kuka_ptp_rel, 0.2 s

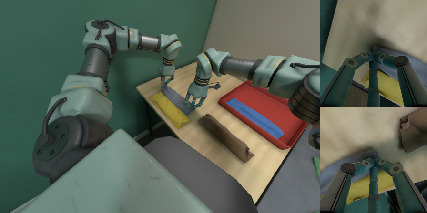R joints 103 -13 -109 68 -95 89 33, 480 154 47, 0 0 -100, -96 -29 0, 1, tips 0 -7 147, 5 4 148, -10 6 148. L joints 108 51 -117 93 -118 97 -33, 529 384 48, 4 17 -98, 73 -68 -9, 2, tips 0 10 147, 5 -4 148, -8 -5 147. Torso joints 250. Base. Camera 85 52 481, 49 41 -77, 64 -77 0

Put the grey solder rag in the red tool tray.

R: PTP_REL {A1 -0.47, A2 0.05, A3 -0.20, A4 0.25, A5 -0.26, A6 -0.47, A7 0.44}
R: GRIP(5.7)
L: PTP_REL {A1 -0.56, A2 0.15, A3 0.06, A4 0.22, A5 -0.23, A6 -0.49, A7 0.45}
L: GRIP(5.2)
